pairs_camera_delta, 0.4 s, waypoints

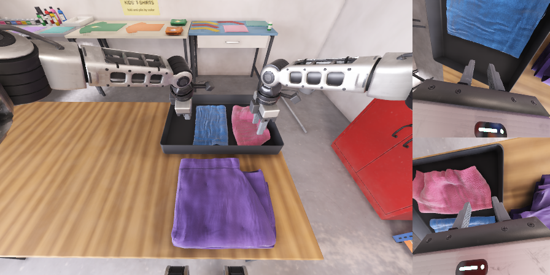R 197 -44 585, 3 64 76, 8 76 -64, 48. L -71 -97 593, 0 34 94, -1 94 -34, 30. Base. Head 0 48. Camera 517, 0 -67 -74

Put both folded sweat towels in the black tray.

R: position x=-4 y=+4 z=-5 rotation rx=-1.5 ry=+1.9 rz=+4.4 grip=+3 | L: position x=+0 y=+0 z=+0 | base forward=+0 left=+0 turn_left=+0.0
